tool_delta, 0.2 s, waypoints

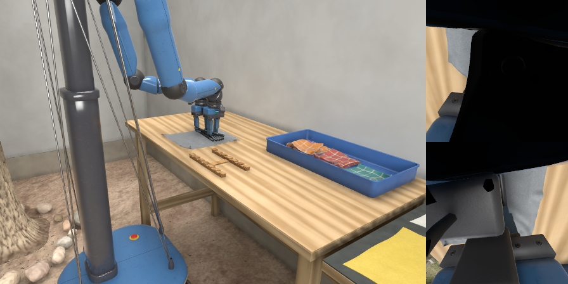R 5 447 1468, -4 100 4, 82 1 58, 25. L -50 458 1547, 4 100 -5, -84 1 -54, 49. Base. Camera 478, 0 32 95, 100 -1 0

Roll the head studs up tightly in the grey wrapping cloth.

R501505493499501505490 L500505504499500500499 B500500500
